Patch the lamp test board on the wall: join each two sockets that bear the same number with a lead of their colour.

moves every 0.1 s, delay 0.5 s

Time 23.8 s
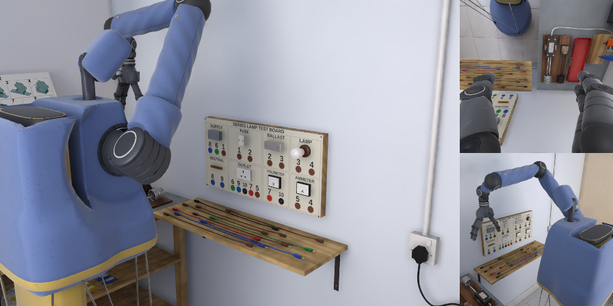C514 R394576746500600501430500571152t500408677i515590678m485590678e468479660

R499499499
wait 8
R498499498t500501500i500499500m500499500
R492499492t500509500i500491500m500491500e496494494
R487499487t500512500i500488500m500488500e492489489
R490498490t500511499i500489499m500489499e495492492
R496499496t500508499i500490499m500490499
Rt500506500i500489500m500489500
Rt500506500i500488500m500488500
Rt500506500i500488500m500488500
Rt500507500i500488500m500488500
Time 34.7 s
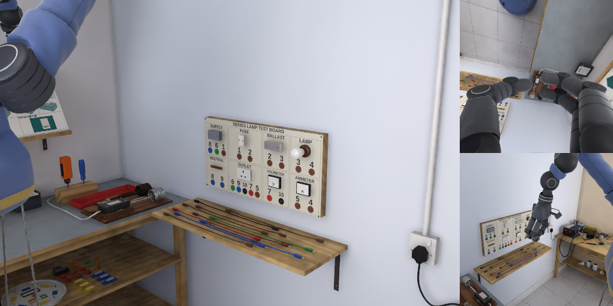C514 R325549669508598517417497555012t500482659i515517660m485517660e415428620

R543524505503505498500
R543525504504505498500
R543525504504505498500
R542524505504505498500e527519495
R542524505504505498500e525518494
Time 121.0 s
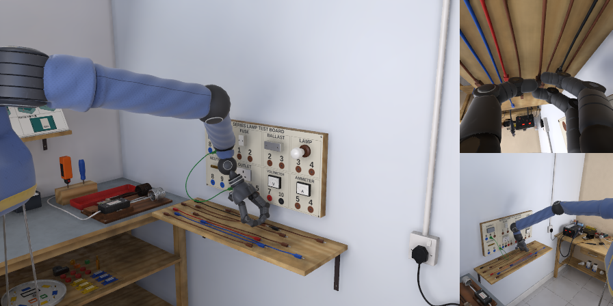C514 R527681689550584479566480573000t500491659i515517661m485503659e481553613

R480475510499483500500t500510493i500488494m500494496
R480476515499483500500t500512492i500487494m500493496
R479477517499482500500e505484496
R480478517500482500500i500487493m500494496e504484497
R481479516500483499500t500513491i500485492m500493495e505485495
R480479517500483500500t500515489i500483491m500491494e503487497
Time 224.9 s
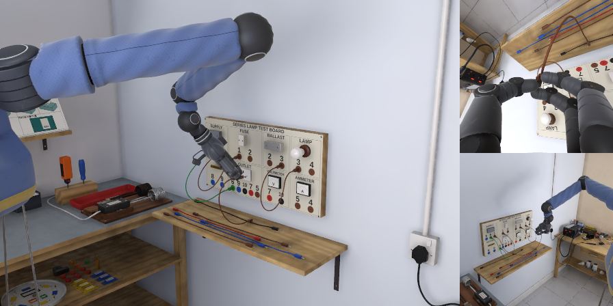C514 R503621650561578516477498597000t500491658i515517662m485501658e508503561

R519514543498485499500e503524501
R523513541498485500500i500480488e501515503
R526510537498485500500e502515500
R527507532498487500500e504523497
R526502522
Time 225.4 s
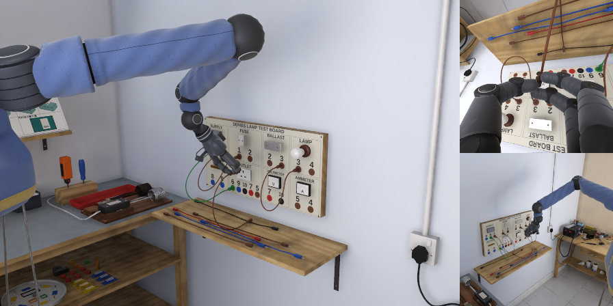C514 R503625678556579525452506587000t500491658i515517662m485500658e504504575

R522497513501497500500
R511496505
hold
Rt500514491i500482491m500493496
Rt500510493i500485492m500496497
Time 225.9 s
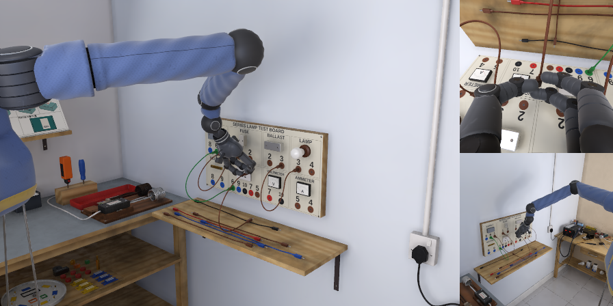C514 R515632701549580533431513571000t500492658i515517663m485500658e504514578

Rt500508495i500487494m500498499
hold
R499499499
R499499500
hold
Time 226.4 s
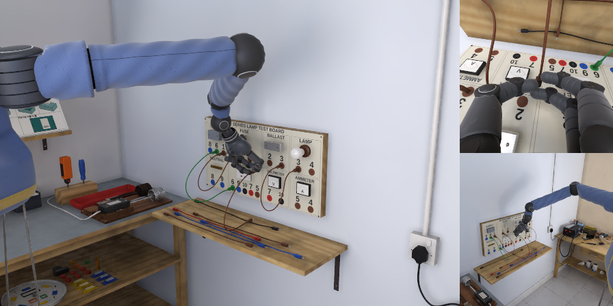C514 R521632705548580535429512569000t500492658i515517663m485500658e504515577

hold
R516483494501498506500
R531471490501496511500
R527477493501496509500t500510493i500486492m500495497
R514490503t500509494i500488493m500497498
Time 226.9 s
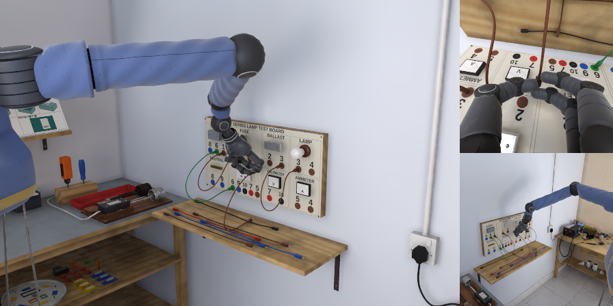C514 R521632705548580535429512569000t500491659i515516663m485501658e504515577

R505497508e497500510
R502498506
R501497503
R502497501
Rt500510493i500486492m500495497
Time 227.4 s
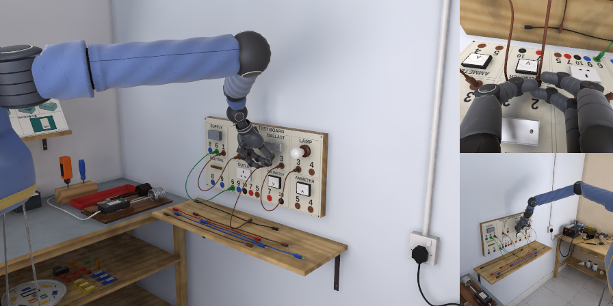C514 R530625703538585538425504566000t500491659i515516663m485501658e508514567

Rt500512492i500485492m500494497
Rt500514490i500483490m500493495
Rt500511493i500486492m500495497
Rt500508494i500488493m500497498
hold
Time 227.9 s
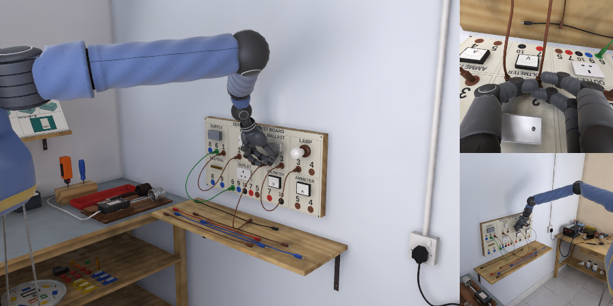C514 R533624705537585538425504566000t500491659i515516663m485501658e507513569

R499498499t500510494i500487493m500496498
R501498501
R503498504
R504498505t500511493i500485492m500495497
R505498505t500513491i500484491m500493496
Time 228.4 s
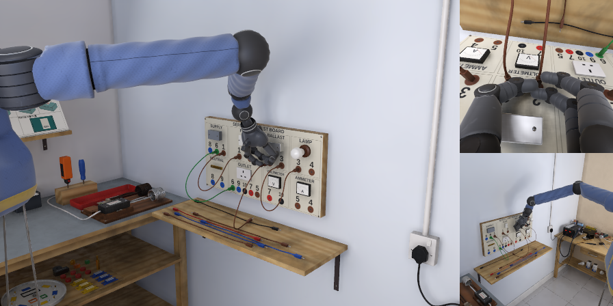C514 R533624706537585538425504566000t500491659i515516663m485501658e507513570

R505498505t500515490i500482490m500492495
R504499504t500517488i500480489m500490494
Rt500519486i500478487m500489492
Rt500520485i500477486m500488492
Rm500489492
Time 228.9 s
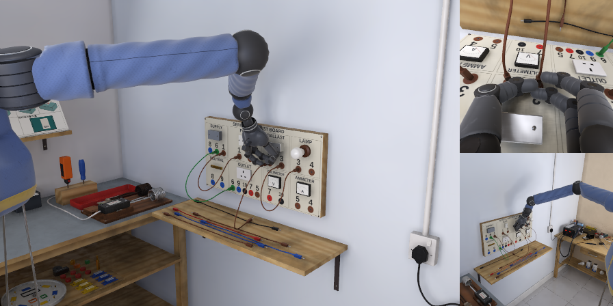C514 R534624707537585538425503566000t500491659i515516663m485501658e506514571

hold
R502498502t500519486i500478487m500490493
R500498500t500511491i500484490m500498496
R498497498t500498497i500494495m500510501
R497496497t500491500i500500497m500516502
R496493496t500490501m500515503
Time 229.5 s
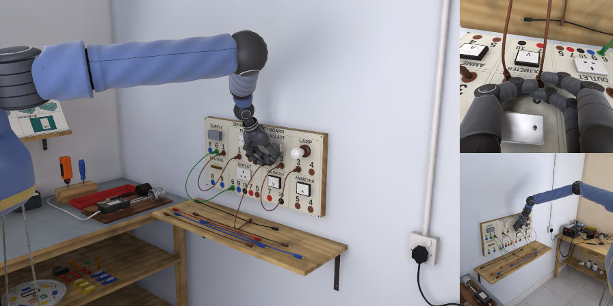C514 R535624707537585538425503566000t500492658i515517663m485499657e506514572

R494487494t500492502
R492483492t500497501
R490479491e501493495
R488475490e501490493
R484471486e502489488
R482466483
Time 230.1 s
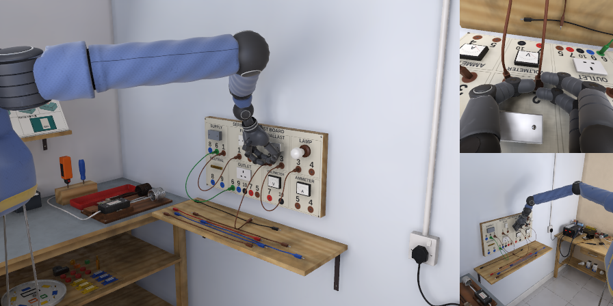C514 R534624707537585538425503566008t500485658i515517661m485513659e507513570

R481458483
R482451485500501500500
R482447488501505501500e499483491
R480456494502508502500e497483501
R473483503502508502500e495491516
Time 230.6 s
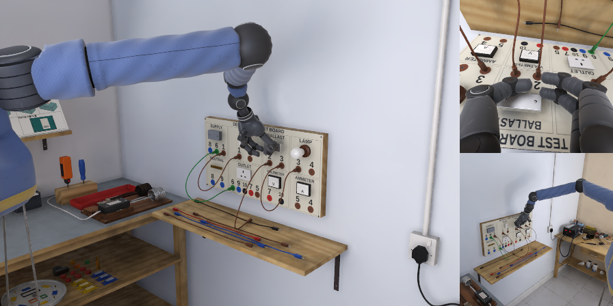C514 R529612701537584538425503566013t500481659i515517660m485517660e508508563

R469512512502508502500
R472533516502509503500
R479544515502509503500
R490549512503508502500e496519525
R499550511504508502500
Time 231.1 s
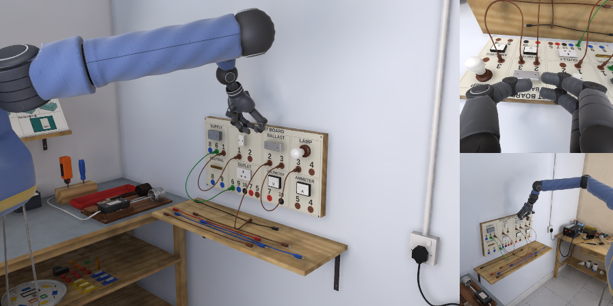C514 R519588694538584538429500570013t500481659i515517660m485517660e508500556

R504549510504508502500
R505550509504508502500e497527518
R507550510504508502500e496527518
R507551510504507502500e496530518
R508551509504507502500e495529518
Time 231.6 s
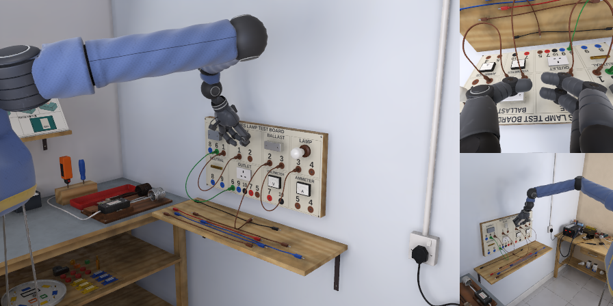C514 R508606702540584535442494581013t500481659i515517660m485517660e505504571

R509551509504508502500
R509550509504508502500
R507548508504508502500e490533519
R506542506504508502500e491528516
R504533504503507502500e492524513
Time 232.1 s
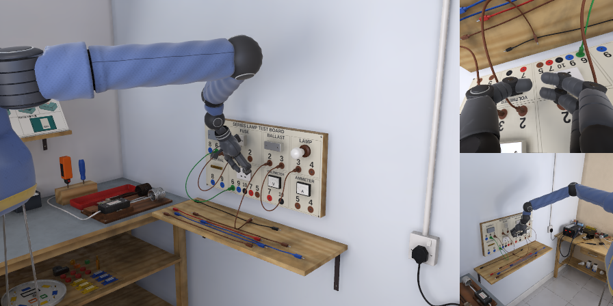C514 R512635708542584534455487589013t500481659i515517660m485517660e503518582

R503524502
R502515501
R501506500
hold
hold
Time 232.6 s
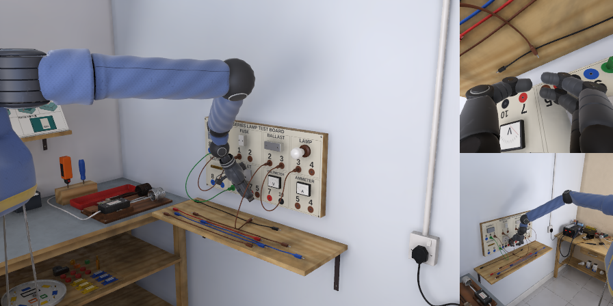C514 R516661713543584532469480593013t500481659i515517660m485517660e498534592

hold
hold
R499511501501496500500
R500525502501492500500
R501531501500490500500e496517503
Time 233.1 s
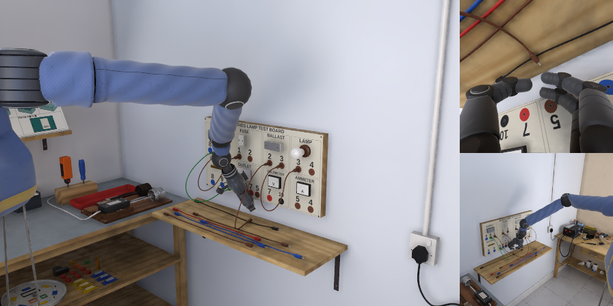C514 R518672714544584532474478594013t500481659i515517660m485517660e496539594

R501528501500490500500e495515505
R500522501501494500500e495514505
R498515500e495513505
R498508499
R498504499
hold
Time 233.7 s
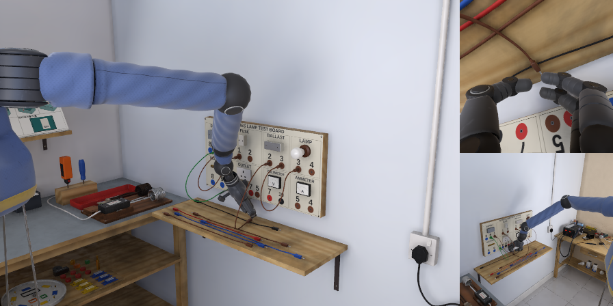C514 R518681715540584536465478591013t500481659i515517660m485517660e496543594

R499501499i500500501
Rt500501500
hold
hold
Ri500500502
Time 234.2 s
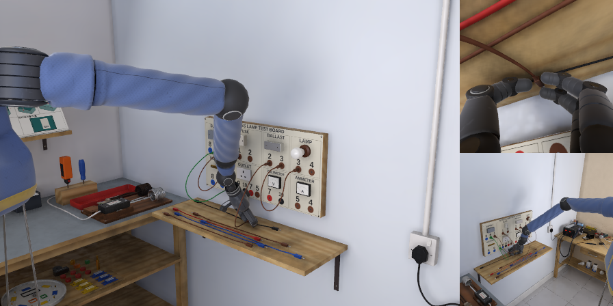C514 R518689716538584539460477589013t500482659i515517659m485517660e494547595

R499500499
R498499498t500499500
R498497498
Ri500500502
hold
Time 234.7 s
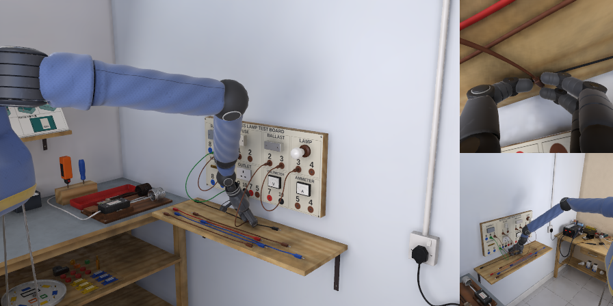C514 R518689716538584539460477589012t500483658i515517659m485517660e494548595

R498500499
R498502499
hold
Ri500500501
hold
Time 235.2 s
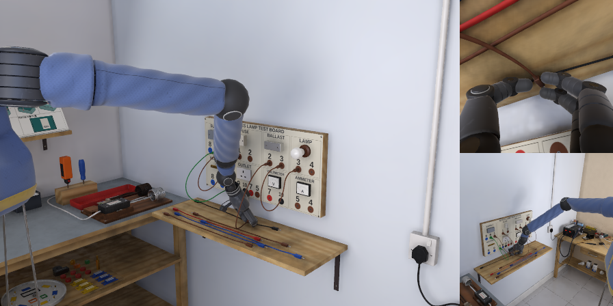C514 R518689715538584539460477589013t500482659i515517661m485517660e495547595

hold
hold
Rt500501500i500499501
Rt500505500i500495500m500495500
hold
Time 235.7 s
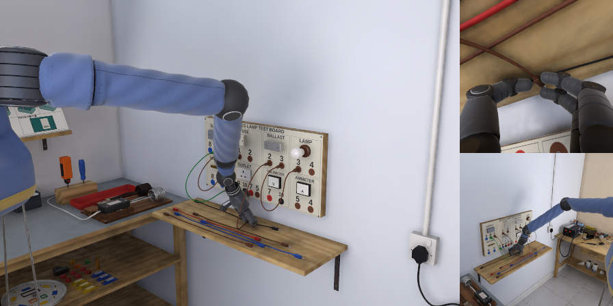C514 R518689716538584539461477589012t500482659i515516660m485517660e495548595

Rt500504500i500495500m500495500
Rt500504500i500495500m500495500
Rt500499500i500499500m500495500
Rt500499500m500499500
Rt500504497i500495498m500498498
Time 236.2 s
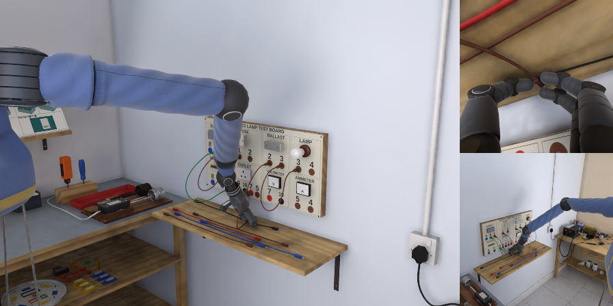C514 R518689716538584539461477589010t500483659i515516660m485516660e495548595

Rt500510494i500491496m500495496
Rt500512493i500488495m500492495
Rm500494497
Ri500486494m500496498
Rm500497499
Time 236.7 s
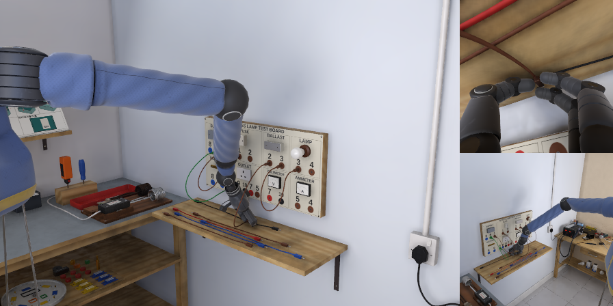C514 R518689716538584539461477589003t500486659i515515660m485509660e495548595

R499497498m500497499
R499491498
R499482499
R498474500t500506497i500489496m500500501
R499479499
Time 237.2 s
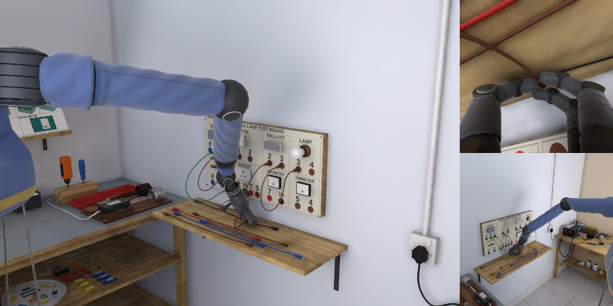C514 R518689716538584539461477589000t500491657i515515659m485503656e495548595

R499490499
hold
hold
hold
hold
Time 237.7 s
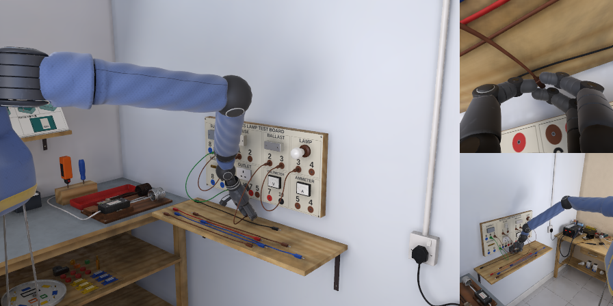C514 R518682715538584539460477589000t500490658i515514660m485503656e496544593

hold
hold
hold
hold
R498496499501500500500
R495487495506499505500t500509494i500487493m500497498e509496483
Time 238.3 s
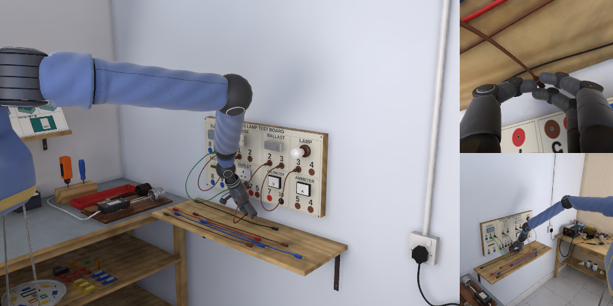C514 R518681715538584539460477589000t500490658i515514661m485503657e497543592

R493476490511499511500t500510494i500487492e519490461
R492464483514499514500t500511493i500486491m500496497e524490444
R489456480515499514500t500512492i500484491m500495497e523489437
R489452480515499514500t500514491i500483490m500494496e519490438
R490452480514498514500t500514490i500482489m500493496e515493439
R494452480514498514500t500515491i500481490m500493496e512494438
R498452481515498514500e508497443
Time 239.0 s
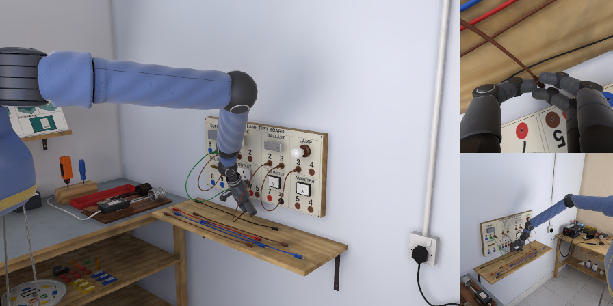C514 R517676714532583545462467586000t500490658i515514661m485503657e501540583

R508459488515498515500e504501453
R518467497515498515500e502503472
R518481509515498514500
R513491518514499513500
R506496513509499508500t500516489i500482491m500492496
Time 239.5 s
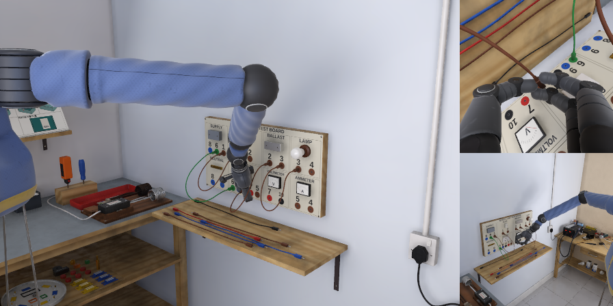C514 R512652703510574567473438573000t500491658i515513660m485502656e512534549

R501498503
Rt500515489i500483491m500493496
Rt500512492i500485493m500496497
Rm500496498
hold
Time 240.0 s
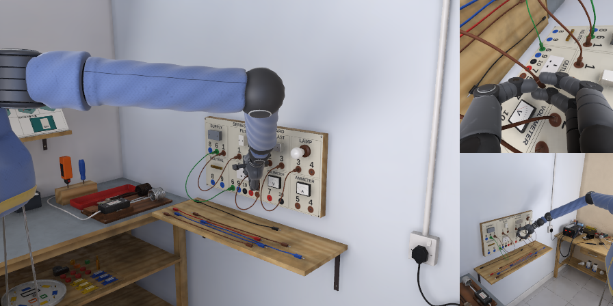C514 R518637705491554583491416554000t500491658i515513660m485502656e513536537

R499499501
R498499502
hold
hold
hold
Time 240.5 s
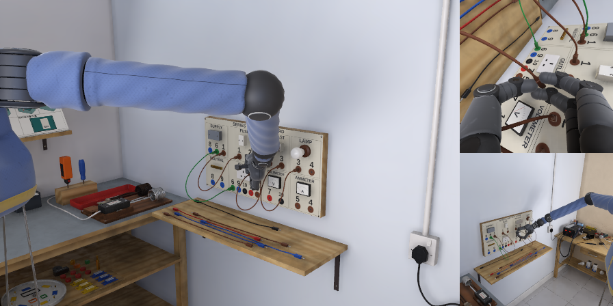C514 R519637706489552585492414551000t500491658i515514661m485501657e513537536

R494491507501501506500
R489485516502502511500
R486483520502503512500
R486483520502503513500t500514491i500484492m500495497
R486483519502502513500t500512492i500485493m500496497
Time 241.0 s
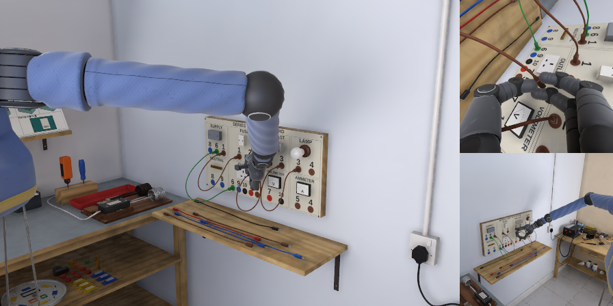C514 R519637706489552585492414551000t500491658i515514661m485501657e513538537

R488484517502502511500t500514491i500484492m500495497
R494489512501501507500t500512492i500485493m500496497
R501494508e498501511
R504498505501500500500e498501510
R504498504
